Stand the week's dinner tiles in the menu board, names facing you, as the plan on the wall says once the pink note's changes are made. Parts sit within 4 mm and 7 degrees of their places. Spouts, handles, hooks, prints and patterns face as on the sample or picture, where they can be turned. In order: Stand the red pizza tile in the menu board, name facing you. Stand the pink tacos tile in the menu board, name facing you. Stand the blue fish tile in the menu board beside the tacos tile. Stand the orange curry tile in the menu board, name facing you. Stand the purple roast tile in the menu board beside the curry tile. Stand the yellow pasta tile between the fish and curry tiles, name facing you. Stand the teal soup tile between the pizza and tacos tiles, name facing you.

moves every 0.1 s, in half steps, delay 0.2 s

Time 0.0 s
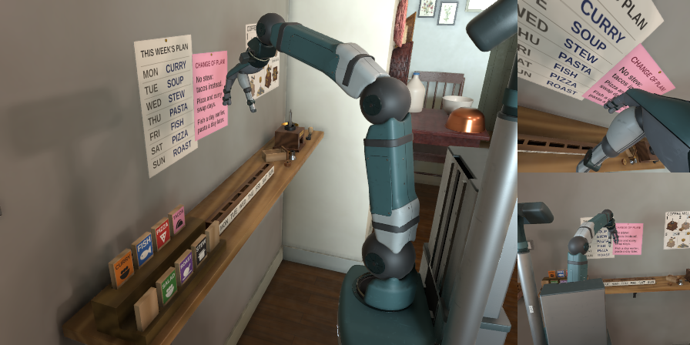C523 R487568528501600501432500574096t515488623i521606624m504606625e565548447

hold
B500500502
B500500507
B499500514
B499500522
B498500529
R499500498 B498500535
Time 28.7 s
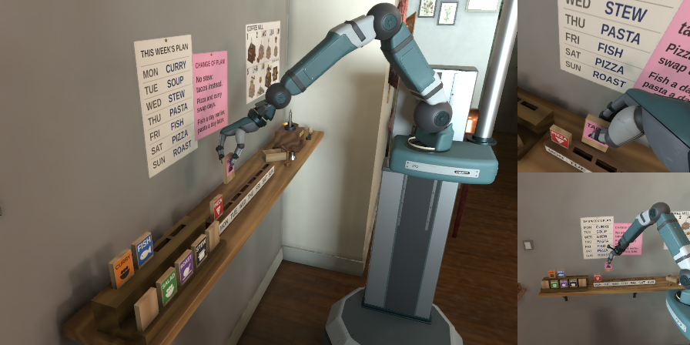C523 R481609525482590460407498537008t516535625i521558626m504559625e589512548

R507572519t501506499i500496499
R500570504m500499500
R499552503
R501526502
hold
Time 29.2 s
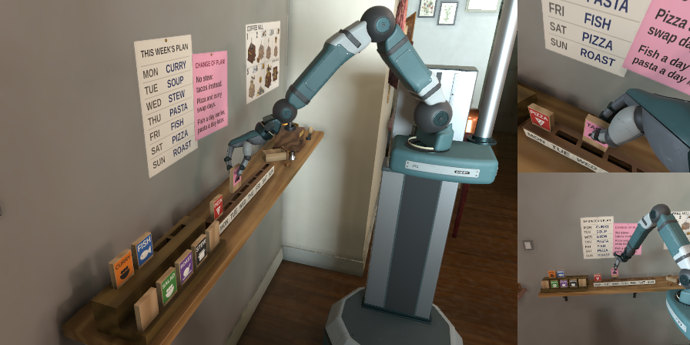C523 R483624531480590462408496539009t516535625i521558626m504559625e583517549

R500500500t500505498
hold
R500500500502500499500
R498498496506494493500
R495498494509490487500
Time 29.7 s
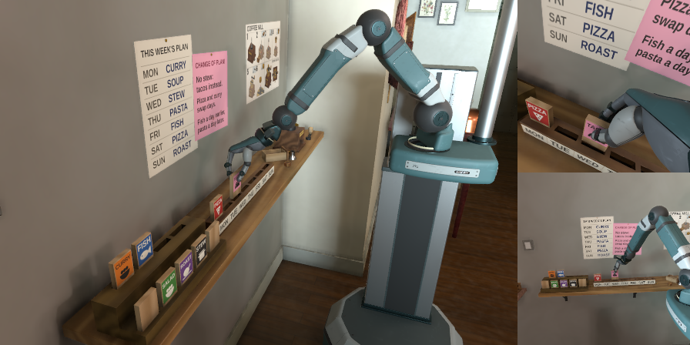C523 R483626532480590462408496539009t515535625i521558626m504559625e582517549

R496502495507494490500
R499506498503498497500
R500508500
R500512500
R502518504
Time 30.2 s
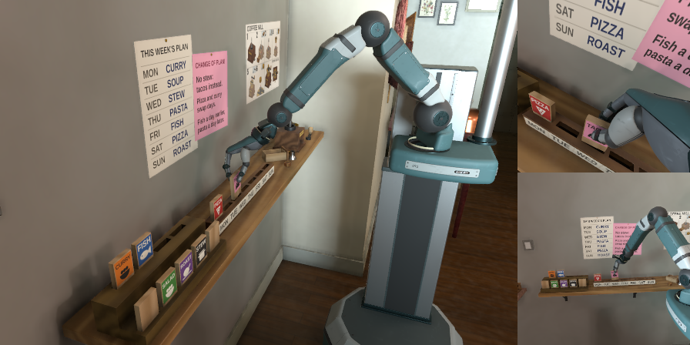C523 R483627531488593466406501534009t515535625i521558626m504559625e581519549

R503520507
R503520507
R502518504502500499500
R501510502
hold
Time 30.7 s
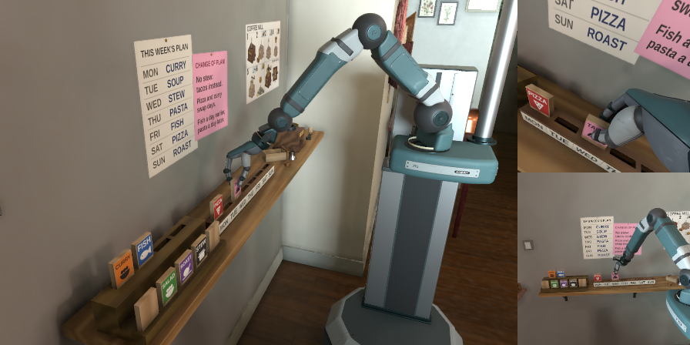C523 R483632532488593466406501535009t515535625i521558626m504559625e579521549

hold
hold
Rt501503499i500498499m500499499
R502500499500500500500t500499500i500500501m500500501
Rt500498500i500502500m500502500
R500500500t500496500i500504500m500505500
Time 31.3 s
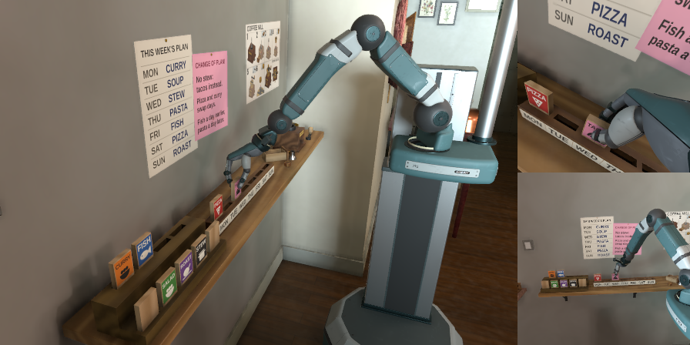C523 R483632532488593466406501534010t515534625i522559626m504559626e579521549

Rt500494500i500508500m500506500
Rt500495500i500506500m500504500
Rt500498500
Ri500500499
hold
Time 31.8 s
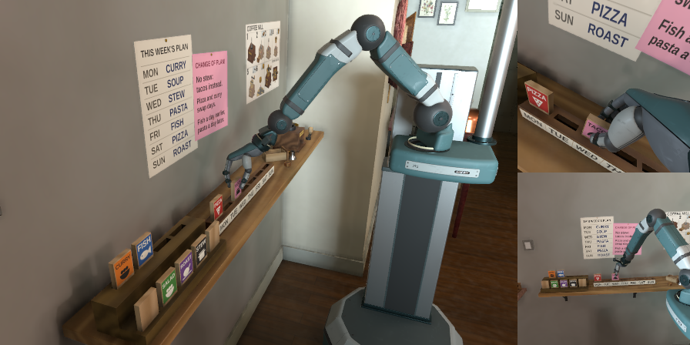C523 R483632532488593466406501534022t515528625i522565626m504565626e579521549

hold
R500488500
R500470500
R500448500
R502432499
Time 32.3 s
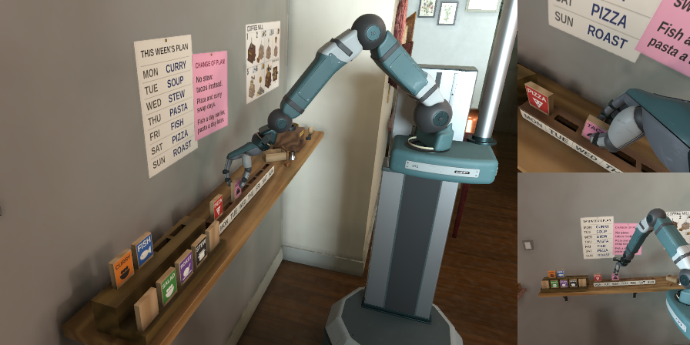C523 R483628532488593466406501534021t515529625i522565625m504565626e580519549

R491426491498500501500
R475428474496500502500
R457446454493500503500
R444476440491502504500
R445496442491502504500
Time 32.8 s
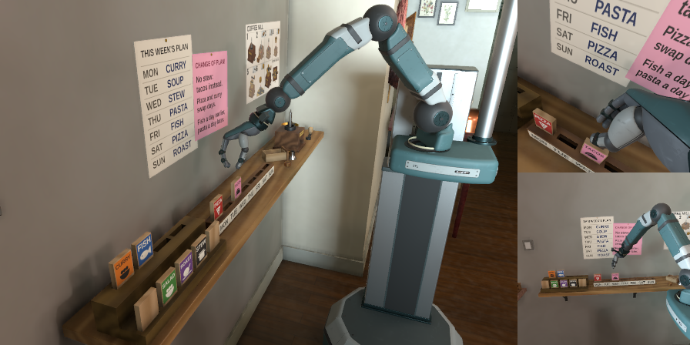C523 R478612527487592464406500535021t515529625i522565625m504565626e586515548

R456500452493502503500
R475498470495500503500
hold
hold
hold
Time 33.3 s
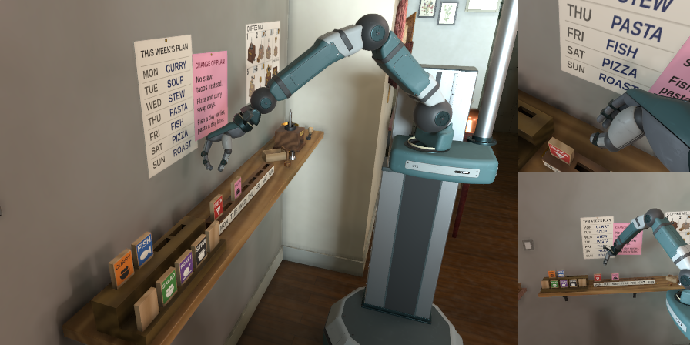C523 R469611516485590458406500535021t515529625i522565625m504565626e580520544

R500500500
B506500500
B515500500
B526500500
R498502496 B537500500
B546500500
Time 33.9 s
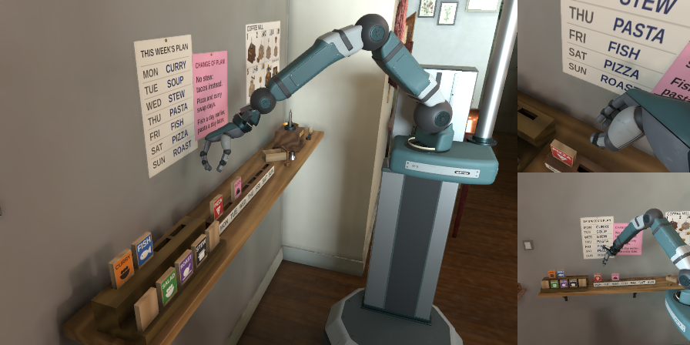C523 R467611513484589458406500535021t515529625i522565625m504565626e578520539

B554500500
B559500500
B564500500
B567500500
B568500500
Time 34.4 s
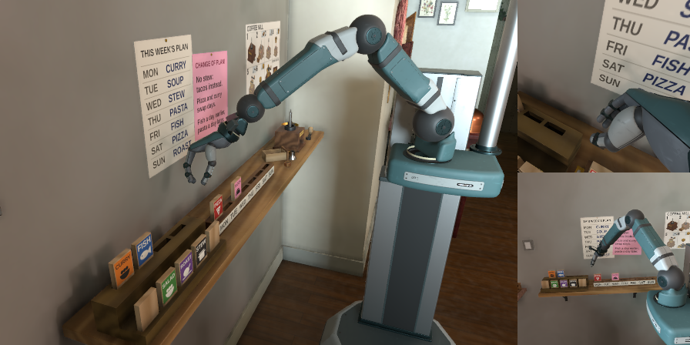C523 R456611484484590458406500535021t515529625i522565625m504565626e567520512

B567500500
B564500500
B558500500
B552500500
B545500500
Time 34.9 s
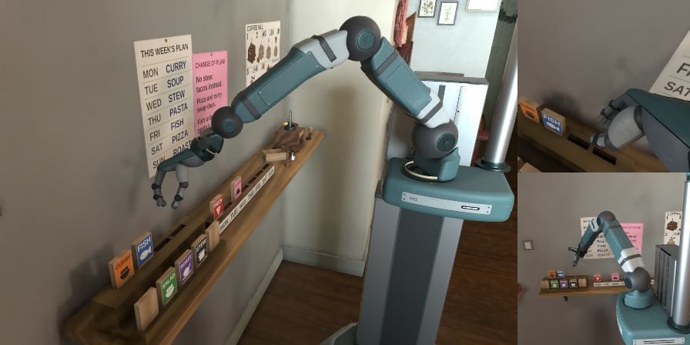C523 R443611451485590458406500535021t515529625i522565625m504565626e555520479

B536500500
B526500500
B515500500
hold
hold
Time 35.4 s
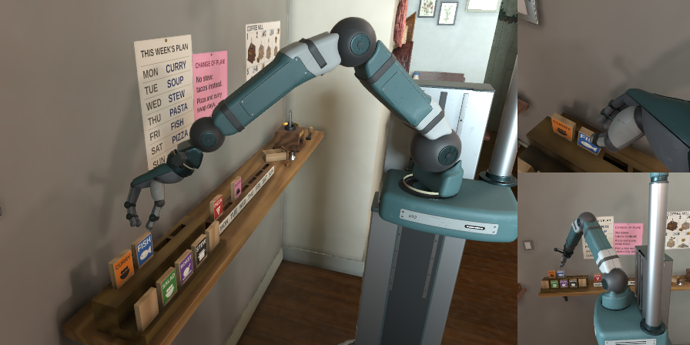C523 R437611435485590459406500535021t515529625i522565625m504565626e548520463

hold
hold
hold
hold
hold
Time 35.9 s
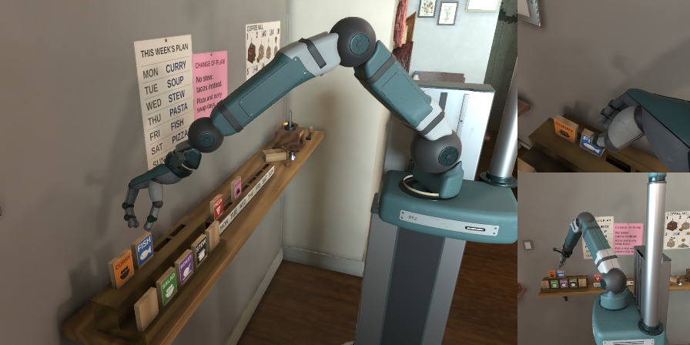C523 R437611435485590458406500535021t515529625i522565625m504565626e548520463

R500516500
R497532499
R497540499
R500540500t500502499m500499499
R503538501t500506498i499498499m500498499
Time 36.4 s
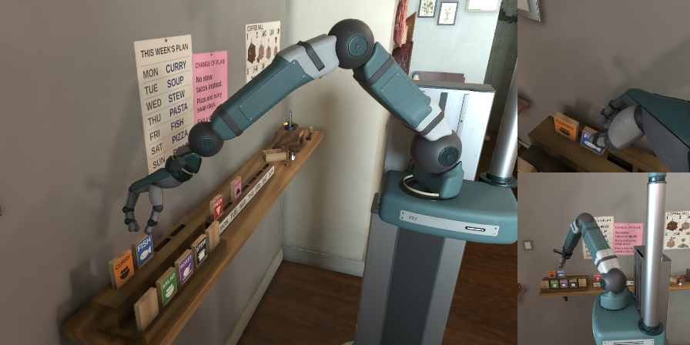C523 R437615435485590458406500535021t515529625i522565625m504565626e546523462

R500532500t500506500i500496500m500495500
R500522500t500503500
R500510500t500502501m500496501
Rt500503500i500496500m500495500
Rt500504500i500496500m500494500
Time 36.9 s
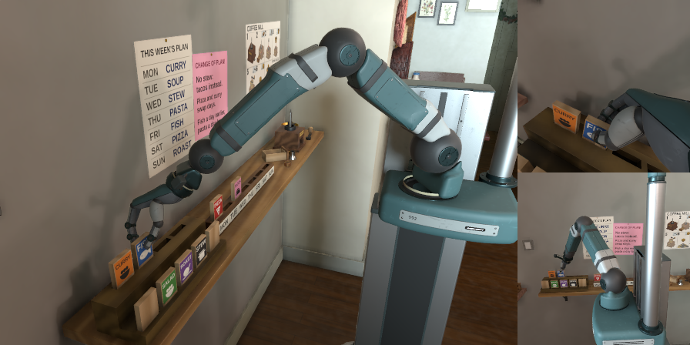C523 R437624435485590458406500535012t515534624i521561625m504560626e543526462

Rt500499500i500496500m500499499
hold
Rt500506498m500497498
Rt501511497i499497499m500495499
R500498500m500496499
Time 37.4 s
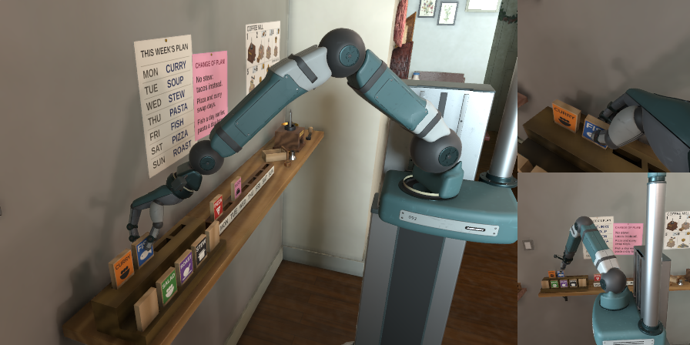C523 R437623435484590458406500535010t515533625i522558625m504558625e543526462

R500482500m500496499
R500462500i500496498
R501438502
R503422501
R514414502
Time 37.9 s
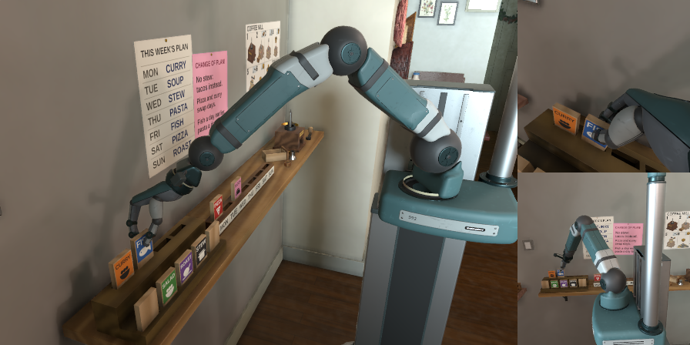C523 R437618435485590458406500535008t516535624i521558625m504557626e546522462

R528416504
R541444508
R545474506
R528494503
R509500500500500500500
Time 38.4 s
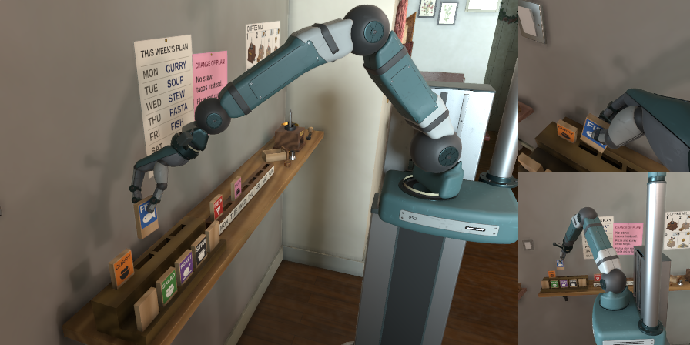C523 R444600436484590458406500535008t516535624i521558625m504557626e558512464

hold
R500500500t499508498m500496498
hold
B495500500
B488500500
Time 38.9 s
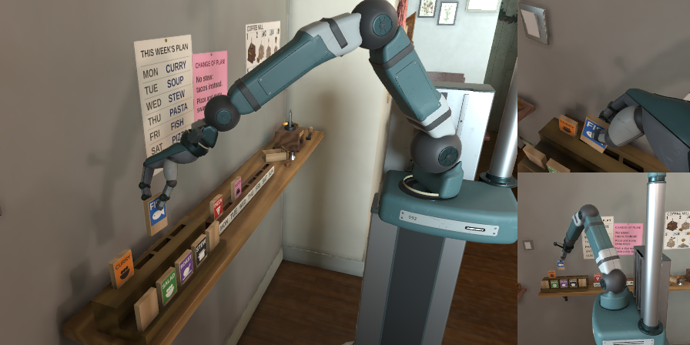C523 R446599436484589458406500535008t515535624i521558625m504557626e559512465

B478500500
B470500500
B461500501
B454500501
B448500501
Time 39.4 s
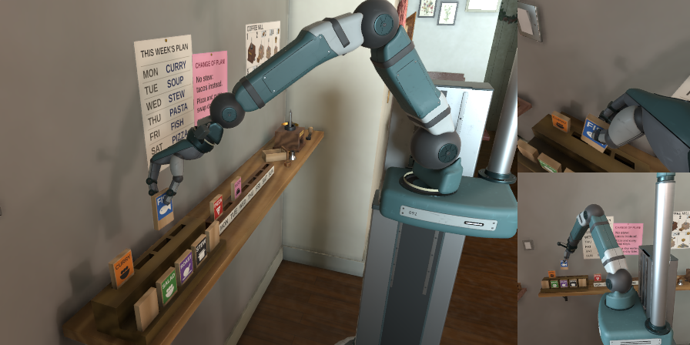C523 R451599448484590458406500535008t515535625i521558625m504557626e564512477

B442500501
B437500501
B433500501
B431500501
B430500501
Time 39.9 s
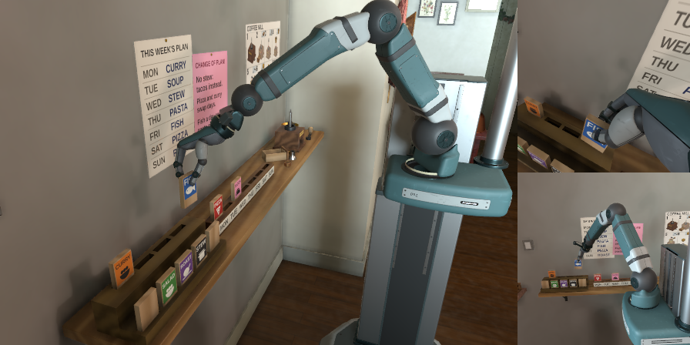C523 R462599477484590458406500535008t515535625i521558625m504557626e575512506

B430500501
B431500501
B432500501
B436500501
B440500501
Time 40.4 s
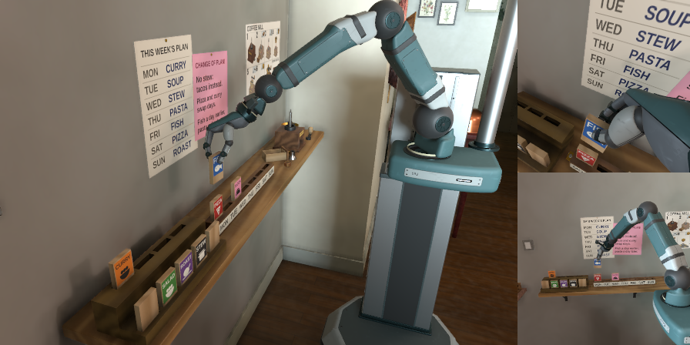C523 R475599509484589458406500535008t515535625i521558625m504557626e588512541

Ri500497499m501495497 B446500501
B452500501
B459500501
B467500500
B476500500
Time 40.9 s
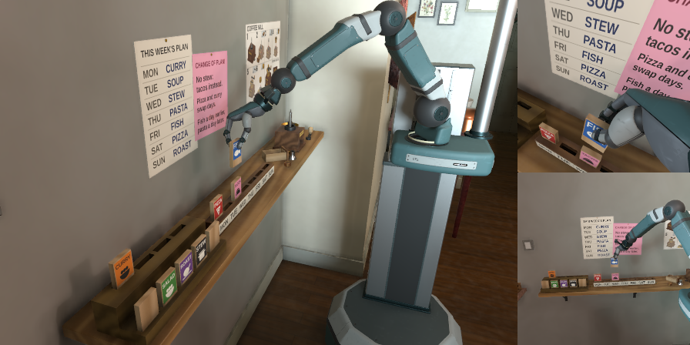C523 R486599538485589458406500534008t515535625i521558625m505557625e598512567

B485500500
B493500500
hold
hold
hold
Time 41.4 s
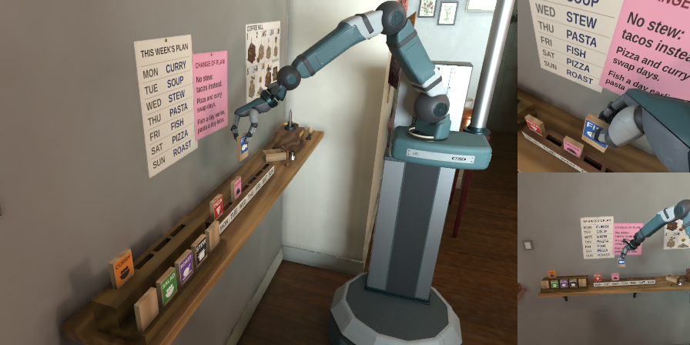C523 R488599544485589458406500534008t515535625i521558625m505557625e601512574

hold
R501518506505496497500
R501538511509492496500t499507498m500496499
R501558513511492495500t499506498i500498500
R501570513509492496500
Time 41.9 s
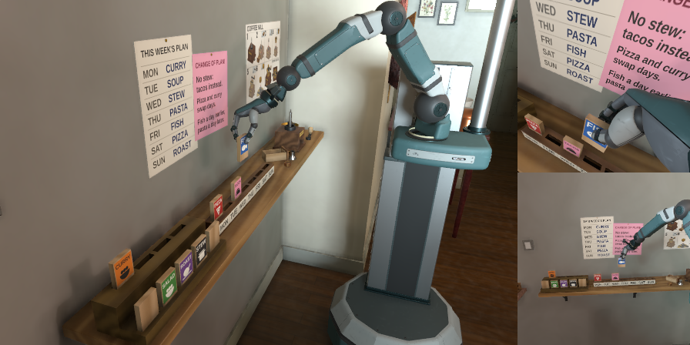C523 R489602545487591460405500532008t515535625i521558625m505557625e599513574

R501576506505494497500t499505498
R501574502502498499500t499505499
R500560500i499498499m500496498
R501544502
R501524502i500499499
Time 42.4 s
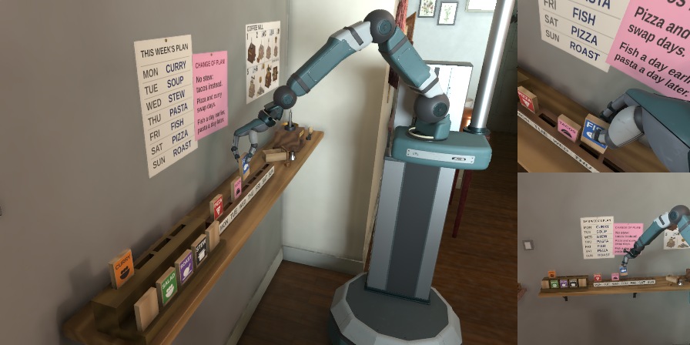C523 R489621547491593465404501528008t515534625i521558626m505557626e591520573

Rm500497499
hold
Rt499505499
hold
R501502497503498501500
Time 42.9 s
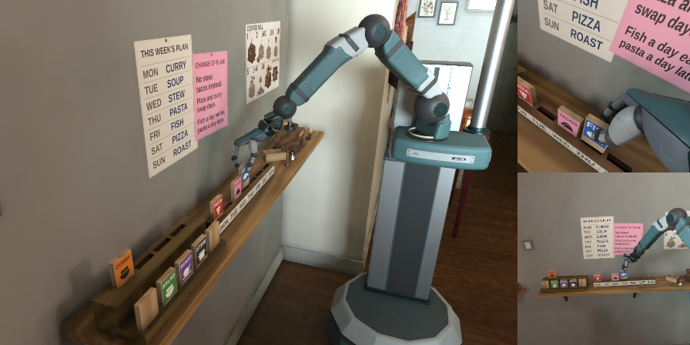C523 R489625547491593465404501528008t515534625i521559625m504557626e590521573

R501506497503496503500
R501510497
R500514500
R502518504
R503520505
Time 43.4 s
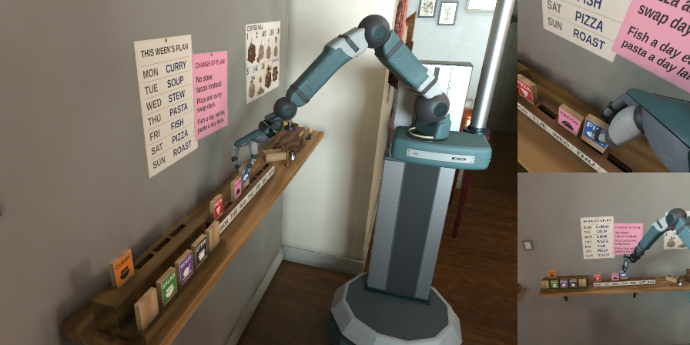C523 R489627547490593466403499526009t515534625i521559625m504557626e589522572

R503518505502500499500
R502516504
R501510502
hold
R501500502
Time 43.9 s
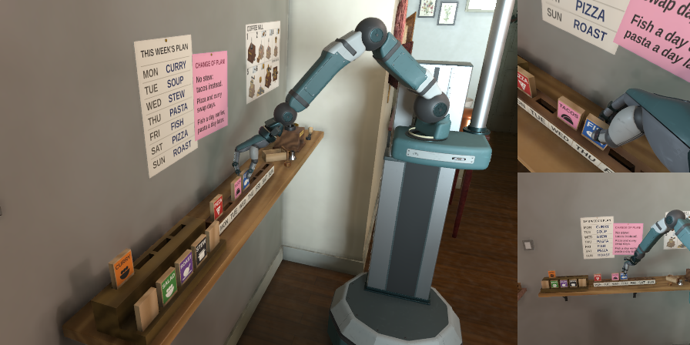C523 R489632548491594466403500526009t515534625i521559625m504557626e587524572

hold
Rt500504499i500499500m500498499
Rt500501500m500499500
Rt500499500i500501500m500501500
Rt500497500i500503500m500503500
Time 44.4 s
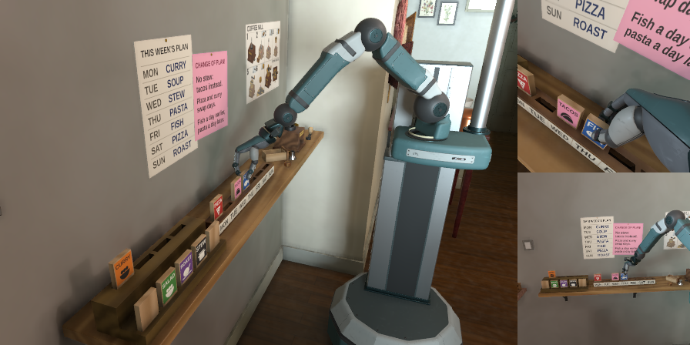C523 R489632548491594467403500526009t515534625i521559625m504557626e587524572

Rt500495500i500506500m500505500
Rt500494499i500507500m500507499
Rt500496499i500503500
Rt500499499
R500496500m500501500
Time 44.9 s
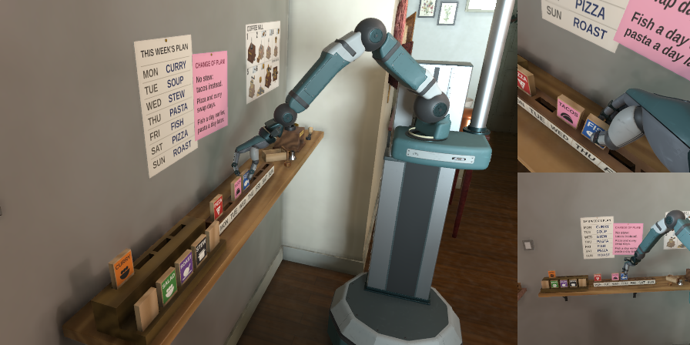C523 R489632548491594467403500526020t515529625i521565625m504563625e587524572

R500480500
R500458500
R500438500
R497428499
R479428498495506503500
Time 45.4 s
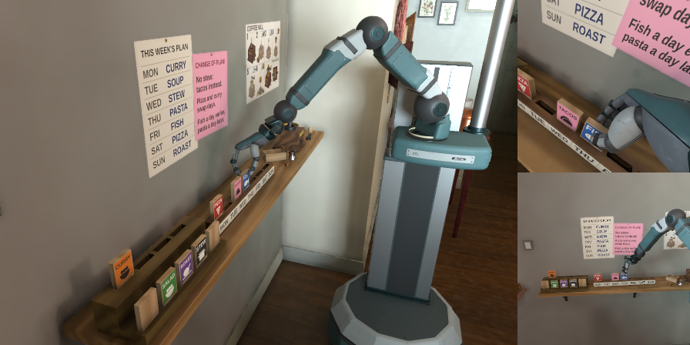C523 R489626548490594467403500526021t515529624i521565625m504565625e590520573

R461438496490512502500
R453464498488512503500
R455488499490510502500
R473498499495506503500
hold
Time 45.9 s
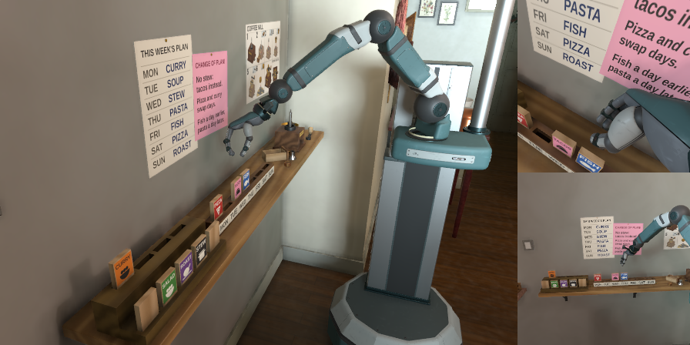C523 R481611548486591461406500533021t515529624i521565625m504565625e591520574

hold
hold
hold
B504500500
B511500500
